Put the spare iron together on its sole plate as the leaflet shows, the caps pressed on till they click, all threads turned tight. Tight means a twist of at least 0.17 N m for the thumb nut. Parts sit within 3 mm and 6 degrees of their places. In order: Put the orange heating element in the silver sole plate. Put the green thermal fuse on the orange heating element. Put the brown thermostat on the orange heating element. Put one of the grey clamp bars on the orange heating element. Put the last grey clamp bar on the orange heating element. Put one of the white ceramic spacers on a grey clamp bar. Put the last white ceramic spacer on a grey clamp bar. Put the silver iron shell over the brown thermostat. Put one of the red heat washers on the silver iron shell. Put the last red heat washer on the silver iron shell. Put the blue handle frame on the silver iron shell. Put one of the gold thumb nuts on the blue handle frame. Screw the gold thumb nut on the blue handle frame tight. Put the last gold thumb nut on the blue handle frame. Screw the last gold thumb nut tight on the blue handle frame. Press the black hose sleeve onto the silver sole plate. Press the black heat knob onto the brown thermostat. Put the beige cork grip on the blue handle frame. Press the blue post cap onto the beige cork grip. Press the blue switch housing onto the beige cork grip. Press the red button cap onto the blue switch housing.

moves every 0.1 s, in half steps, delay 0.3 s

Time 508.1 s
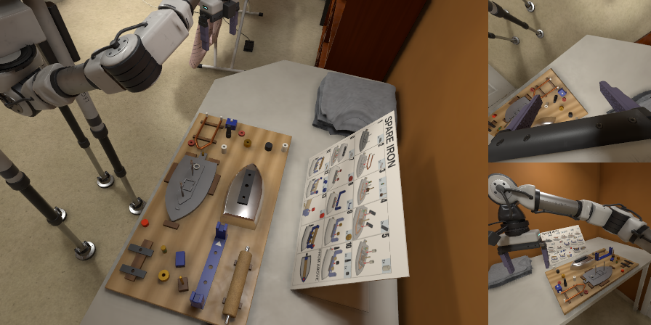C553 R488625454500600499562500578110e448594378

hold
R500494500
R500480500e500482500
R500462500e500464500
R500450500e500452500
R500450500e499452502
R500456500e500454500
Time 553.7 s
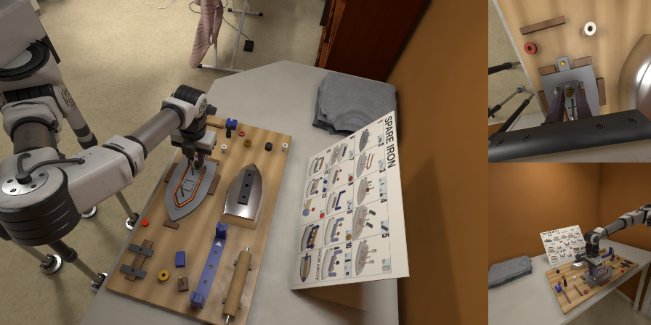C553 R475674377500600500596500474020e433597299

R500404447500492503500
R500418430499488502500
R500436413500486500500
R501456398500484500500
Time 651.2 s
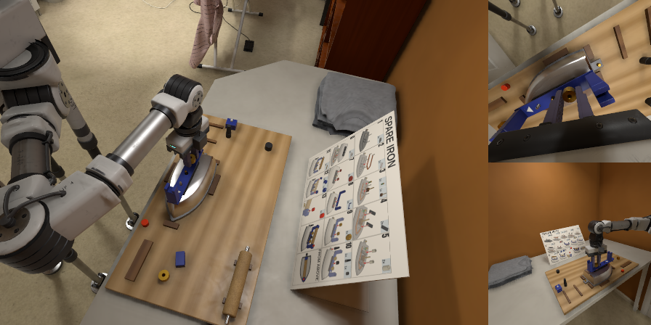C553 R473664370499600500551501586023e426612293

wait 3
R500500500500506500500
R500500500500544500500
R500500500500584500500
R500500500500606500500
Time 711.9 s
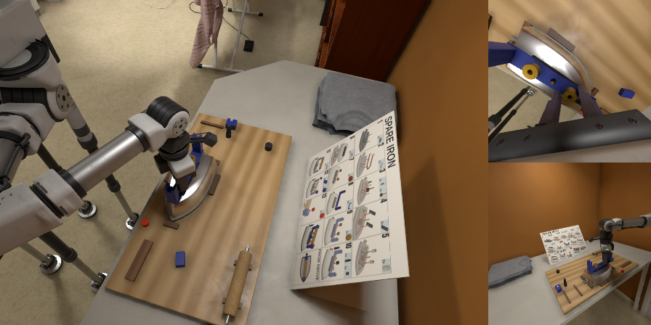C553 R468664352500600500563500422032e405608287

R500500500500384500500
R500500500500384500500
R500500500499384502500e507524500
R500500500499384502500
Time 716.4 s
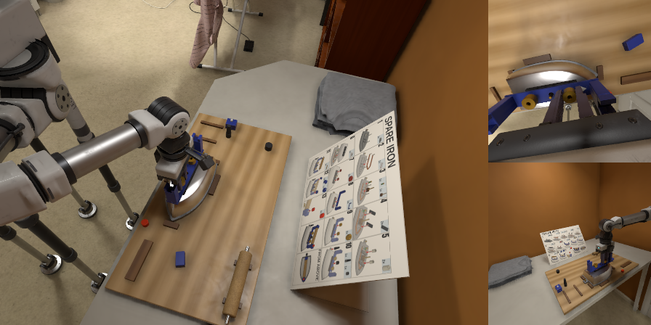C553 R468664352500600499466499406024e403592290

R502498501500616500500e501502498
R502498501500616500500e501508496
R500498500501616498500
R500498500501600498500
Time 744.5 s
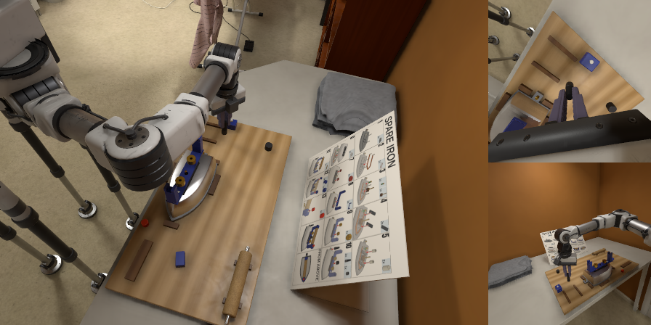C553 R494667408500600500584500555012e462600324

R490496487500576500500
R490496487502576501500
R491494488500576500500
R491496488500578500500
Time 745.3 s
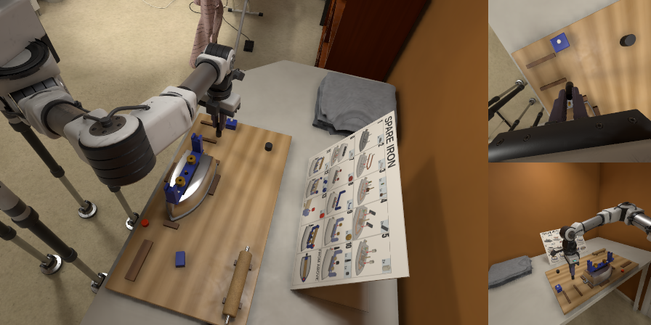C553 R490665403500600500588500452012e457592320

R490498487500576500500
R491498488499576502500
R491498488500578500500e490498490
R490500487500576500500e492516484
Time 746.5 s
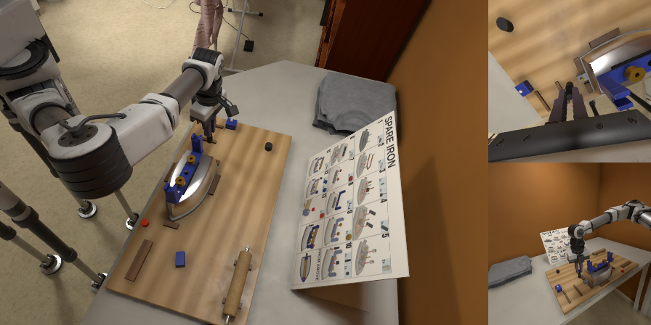C553 R483664395500600499447499415012e449590313

R490504487500576500500e491516486
R490504487500576500500e490510487
R491506488500576500500
R491508488500574500500
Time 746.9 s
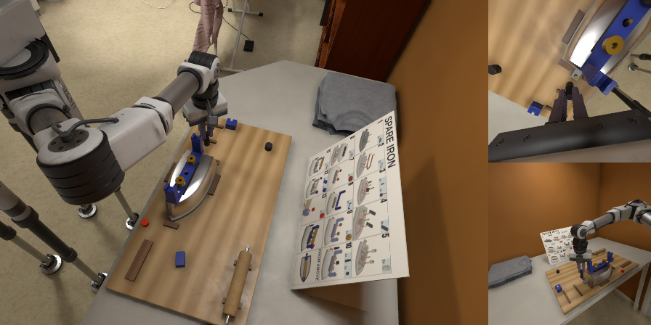C553 R481664393500600499411500454012e447590311

R491512488502566501500e482458507
R493514492502550501500e476406532
R496512495500534500500e474374558
R498506499500518500500e481408548
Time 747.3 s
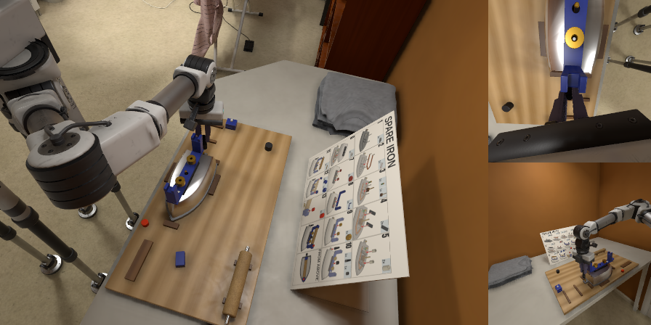C553 R479666390500600499400500505012e444590309

hold
hold
hold
hold
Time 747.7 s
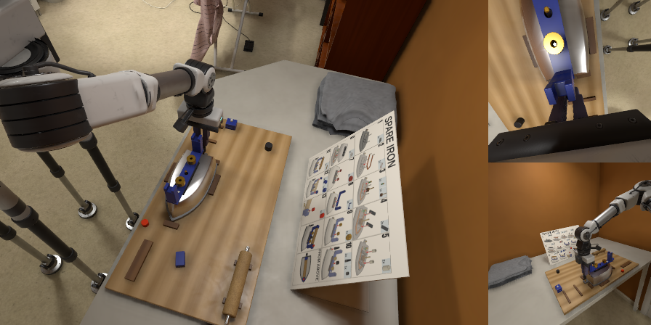C553 R478668389499600499404500527012e440570317

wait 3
R501502498
R500506497
R500510497
R500512497
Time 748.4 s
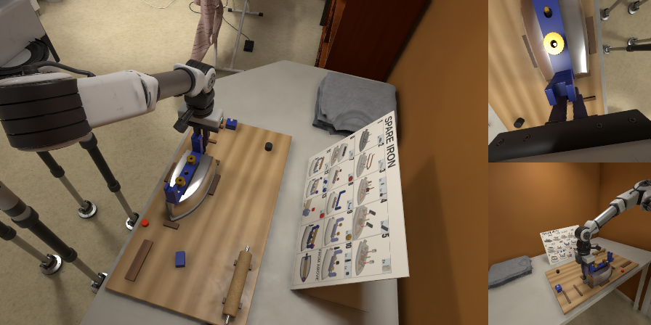C553 R479668389499600500404499526012e440570318

R501512498e504498505
R501512498e502496507
R501510498e504498505
R501512498e505500504
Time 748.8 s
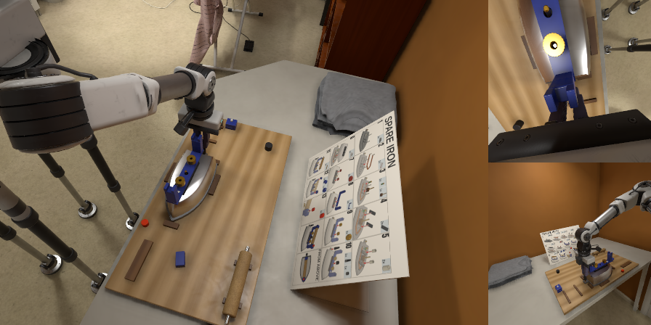C553 R479670389499600500404499526012e440571317

R501510498500500500500e505500504
R500508500e504500505
hold
hold
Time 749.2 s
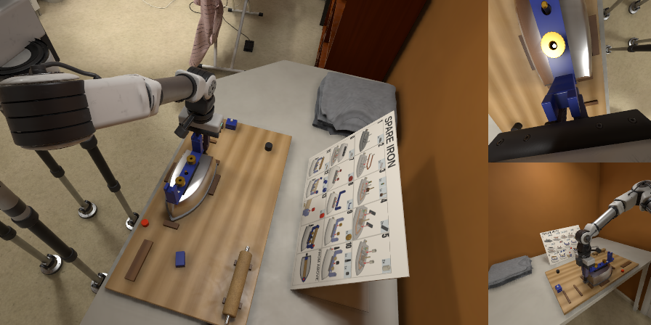C553 R479672388499600500404499526012e441570318

R500500500
hold
hold
hold
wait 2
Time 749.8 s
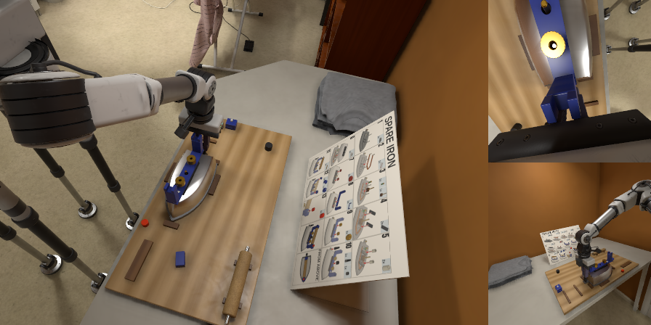C553 R479672388499600500404499526012e441570319

R500502500
R500504500
R501508498
R501510498
R501512498
R501514498
R501518498e506502505
R501520498e508502506
R503522500e509504504
R501502498e500504497
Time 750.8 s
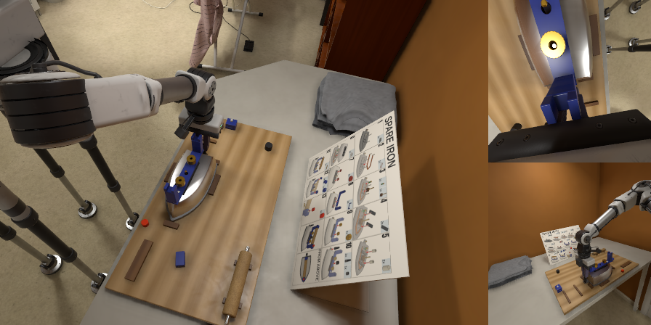C553 R479673388499600500404499526012e442570319

R501502498
hold
hold
hold
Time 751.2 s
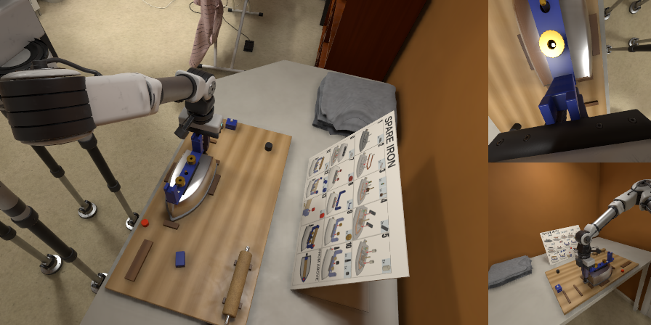C553 R479673389499600500404499526012e442570319

hold
R501500498
R501498498
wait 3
R500500500
hold
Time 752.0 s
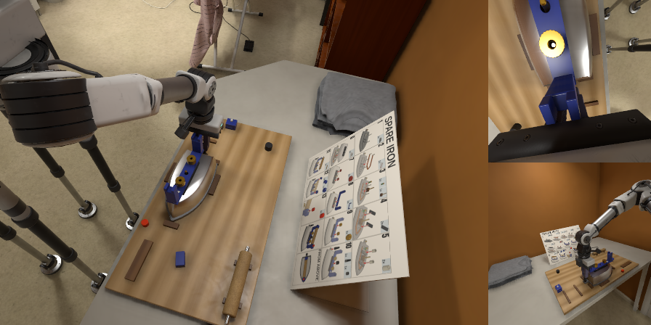C553 R479673389499600500404499526012e441570319

hold
hold
R500500500500500500510
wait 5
R501492498
R503476500e492510484
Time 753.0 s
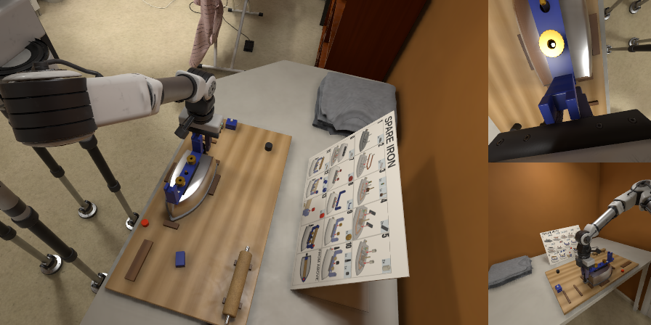C553 R479673389499600500404499526022e442570319

R514456501e495528474
R538438509e512552471
R566436515500500500514e536570482
R590456523e559576504
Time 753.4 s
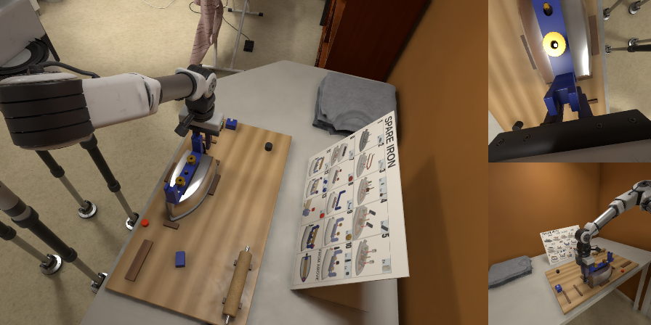C553 R479669389499600500404499526022e441570318

R605484526500502500500e569558532
R610506530e568540549
R608518529
R607530528
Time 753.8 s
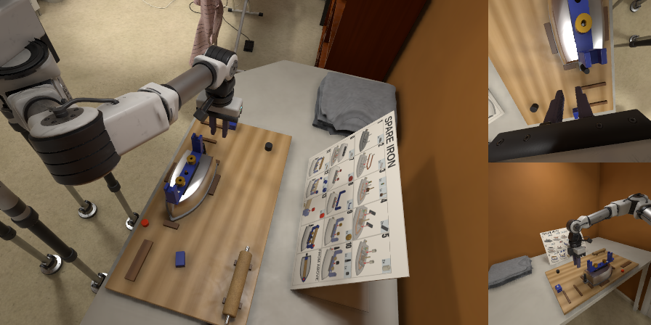C553 R494659392499600500404499526030e447583314

R605540526
R596548525
R580548520e542530554
R553542512e527520538
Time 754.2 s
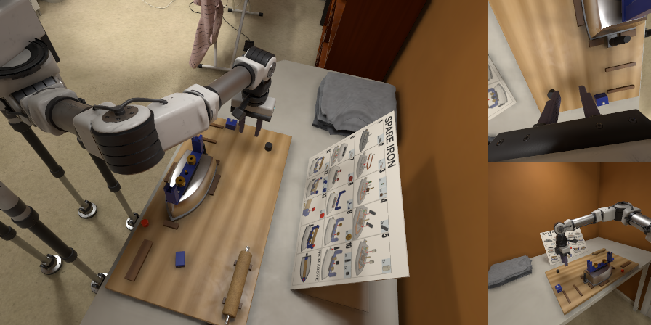C553 R515663397499600500404499527036e460590325

R530530507
R512516504
R504506501
hold
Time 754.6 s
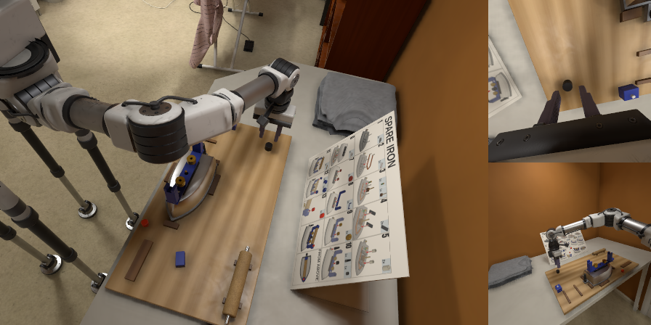C553 R529672401499600500404499527036e469597335

hold
hold
R500510500
R500522500
R502540501
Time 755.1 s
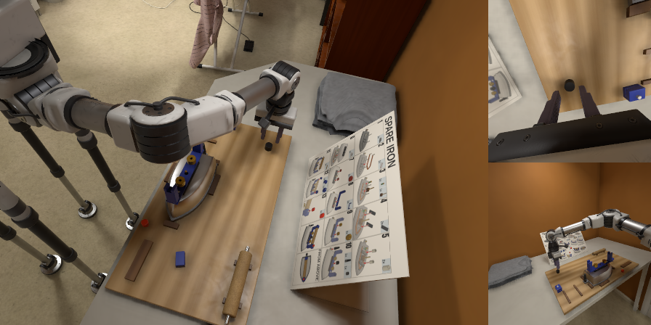C553 R530673401499600500404500527036e469598336

R503548500
R501542498
R500530500498500499500
R500514500
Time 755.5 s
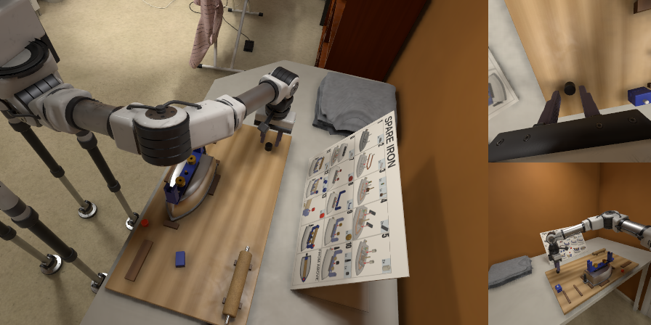C553 R530679401499600500404500527036e470600336

hold
R500500500
hold
R500500500500500500477
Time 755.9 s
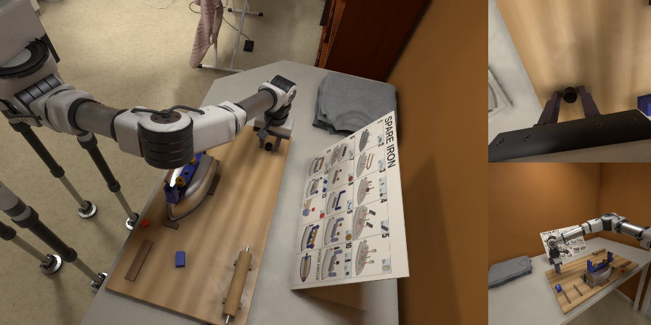C553 R530684401500600499404500527036e471603337

R500500500
hold
hold
hold
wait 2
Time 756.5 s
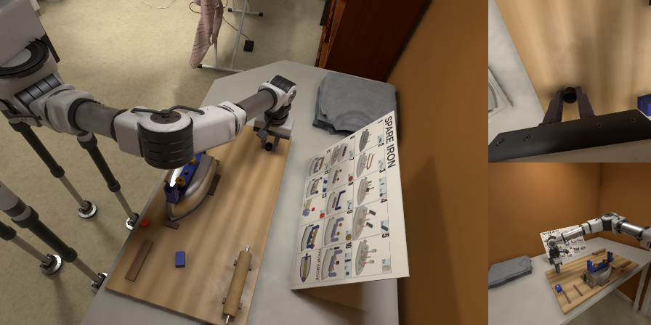C553 R530684401500600499404500527023e471603337

hold
R498482499
R492464494
R470446480
R448440466
R433438452
R422444447
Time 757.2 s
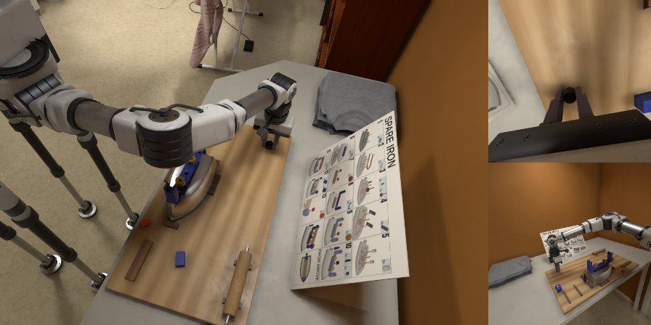C553 R530681400500600499404500527023e470601336

R418452443
R416456442
R414460441e424472435
R412464441500500503500e424502428
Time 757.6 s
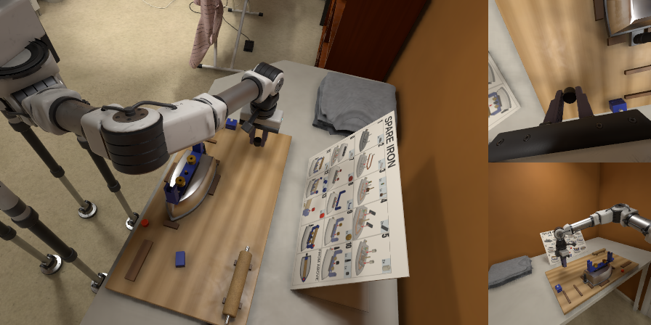C553 R517669392501600499404501527023e460591325

R413468440e418510429
R413472440e411498438
R411478438e402488447
R410484437e397490450
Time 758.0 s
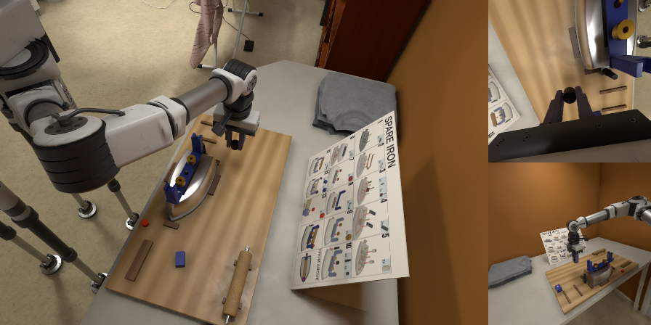C553 R500660381500600499404500527023e445586311

R414496441e398500453
R422508447
R446520462
R471526478
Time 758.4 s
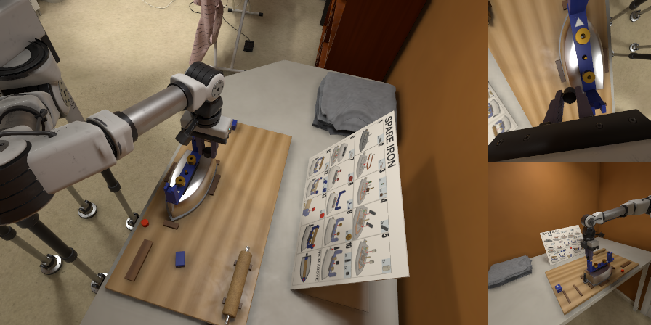C553 R482656368500600499404500527023e425585299

R490518493
R498508499
hold
R500500500
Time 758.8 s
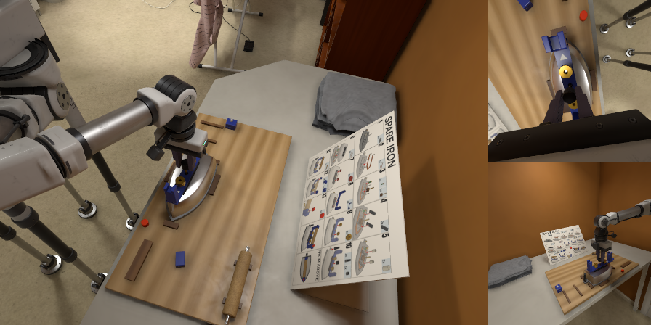C553 R470659360499600500404499527023e411587294

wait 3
R500502500
R500506500
R502510501
R502510501
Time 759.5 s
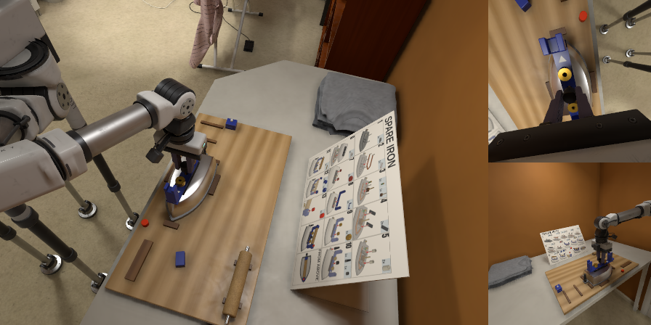C553 R470660360499600500404499527023e411587294

R500512500
R500512500
R500512500
R500510500
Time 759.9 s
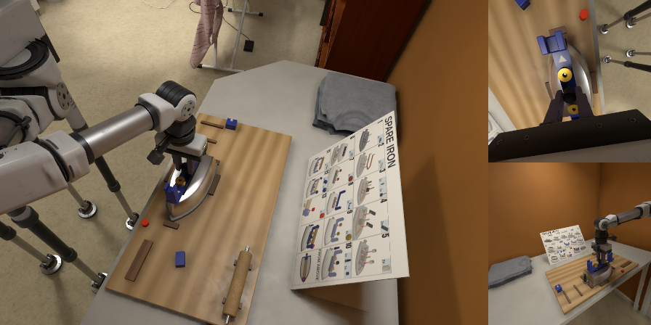C553 R470661360499600500404499527023e412588294

R500510500
R500508500
R500500500
hold
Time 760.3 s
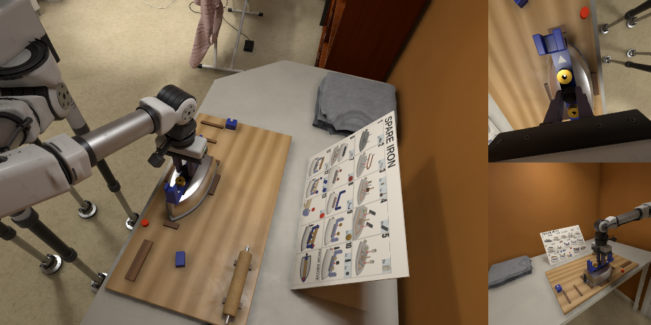C553 R470664360499600500404499527023e412588293

hold
hold
hold
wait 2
R500502500
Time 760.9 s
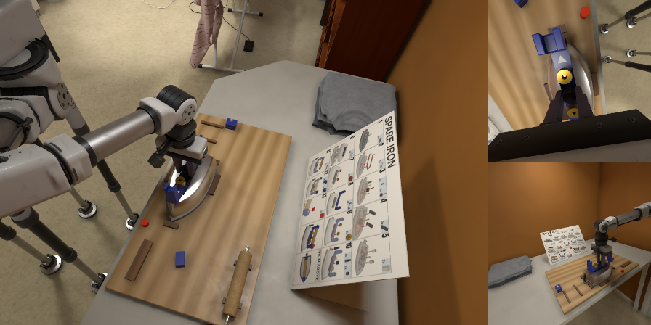C553 R470664360499600500404499527023e412589293

R500506500
R500508500
R500510500
R500512500
R500516500
R498518499
R500520500
R500522500
R501502498
hold
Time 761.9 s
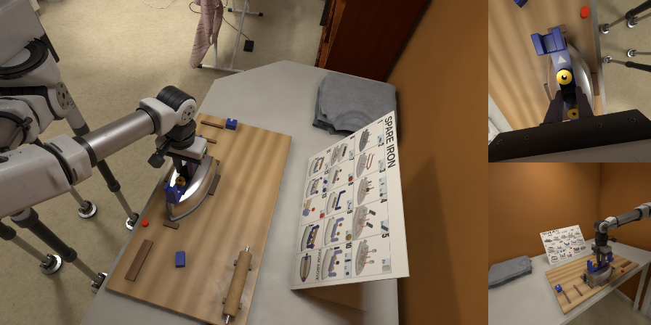C553 R470664360499600499404500527023e412589293

hold
hold
hold
hold
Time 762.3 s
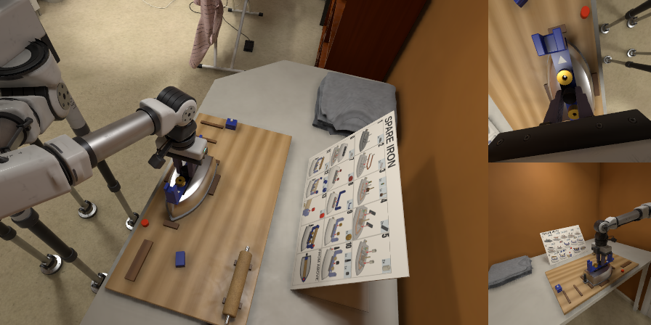C553 R471665360499600500404499527023e412589293

R499498502500500500510
R499500502498502499509
R500500500
R500500500500500500500
hold
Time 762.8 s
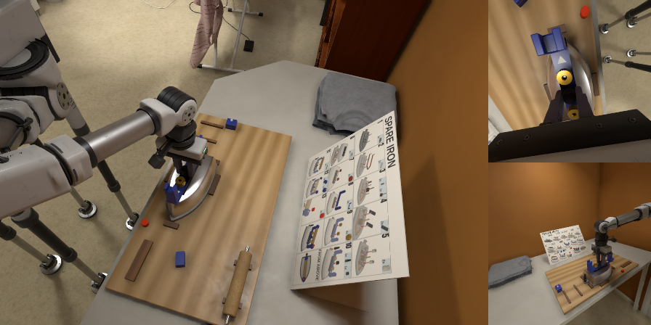C553 R470664360499600500404499527023e412589293

hold
R500496500500500500511
R501480498
R503458492
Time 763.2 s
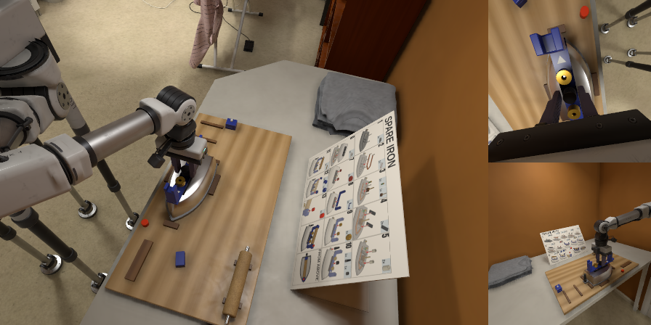C553 R470664360499600499404500528032e412588294

R511434478
R522424461
R533434440
R543454422
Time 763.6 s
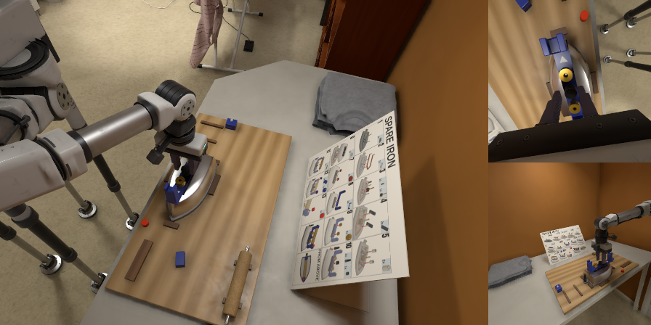C553 R471659359499600499404500528034e411587294

R550478410e489516492
R552496407e497524490
R551510406e503528490
R551520406
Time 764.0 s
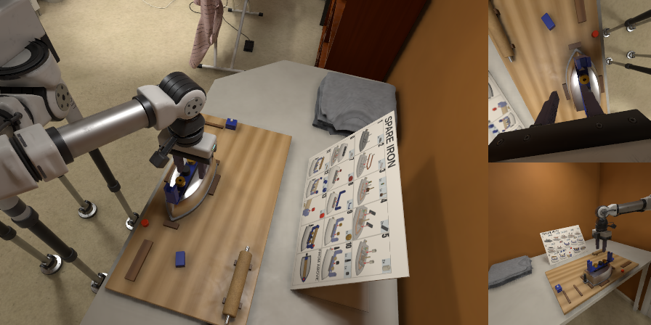C553 R478646346499600500404500528043e405584294

R550530407
R551536408498498499500
R552540411
R549546414
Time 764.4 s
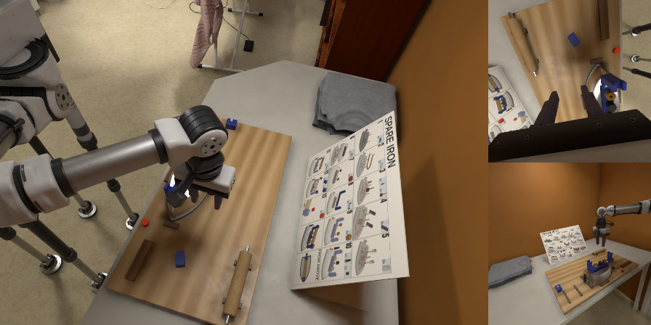C553 R488649327499600500404499528043e405589292

R545552416
R544558421
R540562427
R534562441
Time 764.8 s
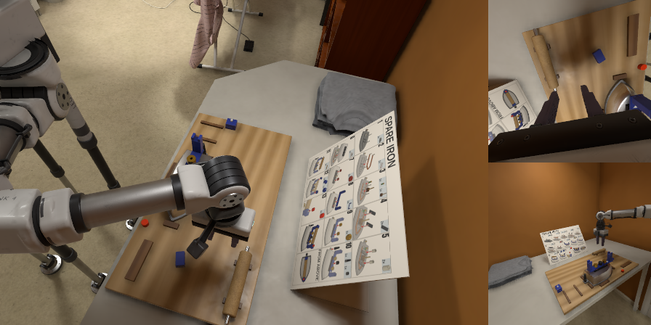C553 R498657309499600500404499527043e409595290

R523550460
R512536481
R505518494
hold
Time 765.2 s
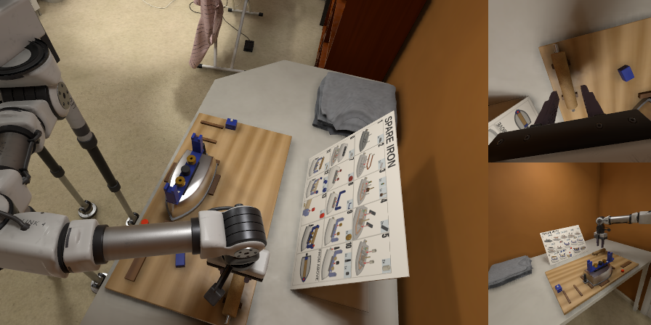C553 R505669295499600500404499527043e415603290

hold
hold
hold
R500510500
R502524501
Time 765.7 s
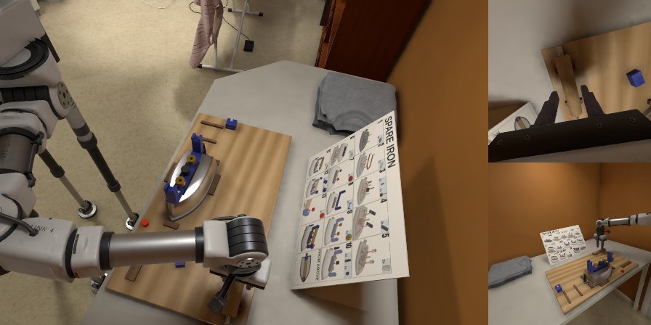C553 R506672294500600499404500527043e416606290

R502540501
R502546501
R500540500
R500528500
R501514498
